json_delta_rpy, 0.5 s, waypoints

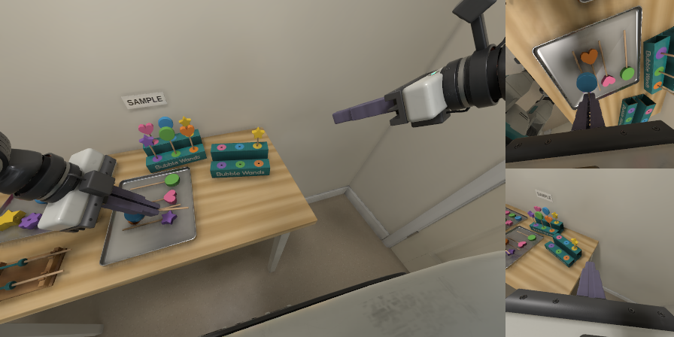R 428 -293 239, 71 28 -65, 37 -93 0, 0. L 402 160 78, 14 -38 -91, 97 -13 20, 3. Base. Camera 146 -20 446, 65 -17 -74, -25 -97 0

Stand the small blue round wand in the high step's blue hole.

{"right": {"position": {"x": 0.1, "y": -0.1, "z": -0.2}}, "left": {"position": {"x": 68.5, "y": -87.2, "z": 33.1}, "rotation": {"roll": 19.3, "pitch": -27.4, "yaw": -30.4}, "grip": 0.00}}
